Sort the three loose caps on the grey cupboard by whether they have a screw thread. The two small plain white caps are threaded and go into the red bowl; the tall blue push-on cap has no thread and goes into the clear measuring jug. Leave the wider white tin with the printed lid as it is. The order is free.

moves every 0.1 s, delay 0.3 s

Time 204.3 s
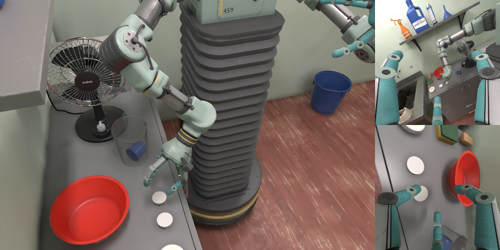C544 R474690384443571457418459541075t500454647i540523646m460523647e459596416 L585578418401507492491490599142t500582647i571459647m429459647e646624471

R500504501497502501500
hold
hold
R500499501500500500500
hold
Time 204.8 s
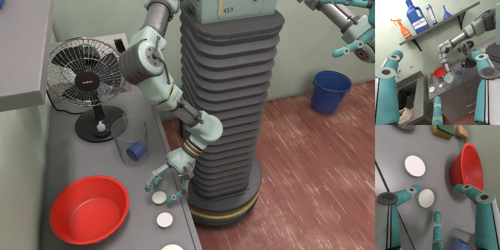C544 R474698384437564457425461553075t500454647i540523646m460523647e468604415 L585578418401507492491491599142t500582647i571459647m429459647e646624471

R499500501t500502500i498499500m502499500
R498501500t500506499i493496499m507496499
R497503499t500502500i498499500m502499500
R497504498t500506499i493496499m508496498
R497505498501500499500t500499500i502501500m499501500
R497505499i502501501
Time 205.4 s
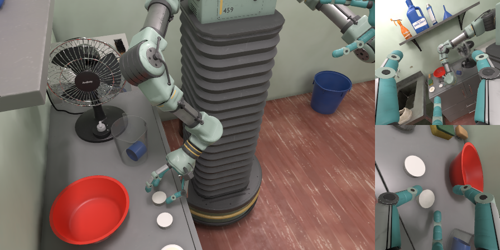C544 R473698384436564456425461553067t500458646i536521646m464521646e468604415 L585578418401507492491491599142t500582647i571459647m429459647e646624471

R497506499t500497501m496502501
R498506500
R498506500
R499506500
R499506500
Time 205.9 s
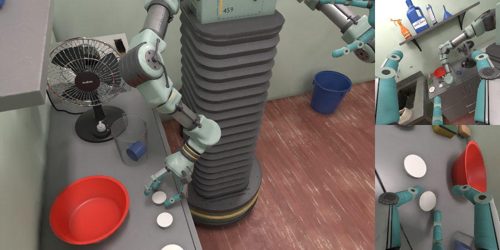C544 R472701383437565457424461553069t500457646i537521647m463521646e467606416 L585578418401507492491491599142t500582647i571459647m429459647e646624471

R500506501
R500506501
R500506501
R499498502
hold
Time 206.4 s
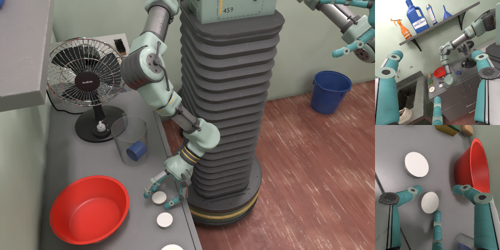C544 R472704382437565457424462553069t500458647i537522647m463522647e468609417 L585578418401507492491491599142t500582647i571459647m429459647e646624471

Rt500497501m499499500
hold
Rt500498500
Rt500498500
Rt500507500i494496500m506497500
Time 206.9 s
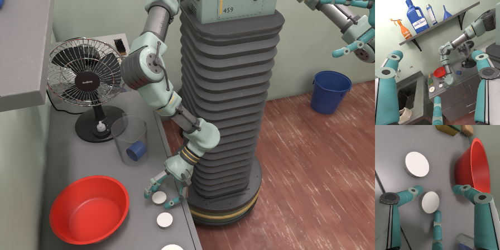C544 R472704382437565457424462553069t500458647i537522647m463521647e468609417 L585578418401507492491491599142t500582647i571459647m429459647e646624471

R500499501t500512500i489494500m510494500
R500500501t500512500i489494500m511494500
R500500501t500511500i489494500m511494500
R500500501t500503499i497498499m503498499
R500500501t500506497i494497497m507493496
R500499501t500510496i491495495m512489494
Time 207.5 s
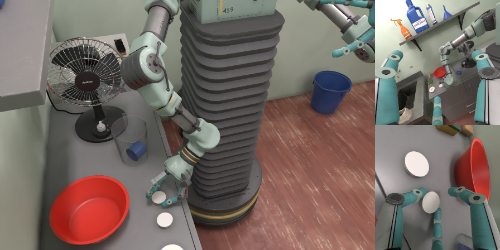C544 R472704382437565457424461553049t500467647i527516647m471518647e468609417 L585578418401507492491491599142t500582647i571459647m429459647e646624471

R500496501t500510496
R500491501t500513496i493495497m512488495
R499483500m510487496
R498473500500501500500m510485495
R496463500500503500500
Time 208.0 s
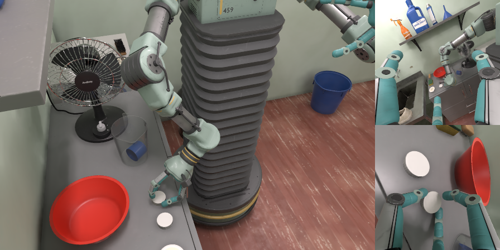C544 R472704382437565457424462553038t500469646i516510642m475519646e468609417 L585578418401507492491491599142t500582647i571459647m429459647e646624471

R492453498500504500500
R486447496500504500500
R477445492500505500500t500511497m509484495
R466449489500505501500
R456458485500505501500
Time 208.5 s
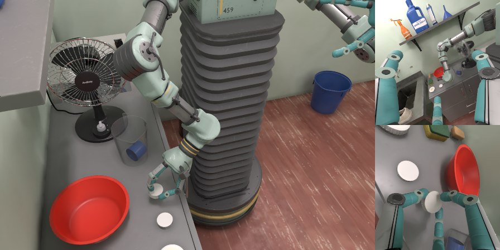C544 R471692382436565459426462555035t500470646i513507641m475519646e465600415 L585578418401507492491491599142t500582647i571459647m429459647e646624471

R448471482500505501500
R443483481500505500500
R440495479499505500500
R439504479499504500500
R440512480
